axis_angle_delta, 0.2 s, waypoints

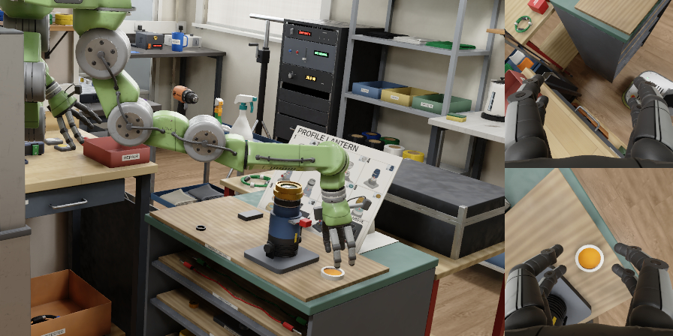R 562 -545 72, 18 -12 -98, -56 -83 0, 74, tips 18 -45 147, 18 45 147, -18 45 147, -18 -45 147. L 340 347 201, 52 -37 -77, -76 -62 -22, 126, tips 18 74 147, 18 -74 147, -18 -74 147, -18 74 147. Base. Camera -702 -1548 744, 66 70 -28, 74 -66 8

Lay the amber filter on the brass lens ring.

right position: 0.3 -0.1 -2.2; rotation: -0.04 -0.45 -0.89 0.3; gripper: 7.5; thumb: 0.0 0.0 0.0; index: 0.0 0.1 0.0; middle: 0.0 0.0 0.0; ring: 0.0 0.0 0.0
left position: 0.0 0.1 0.0; rotation: 0.39 0.02 -0.92 0.3
base: 0.0 -0.1 0.0
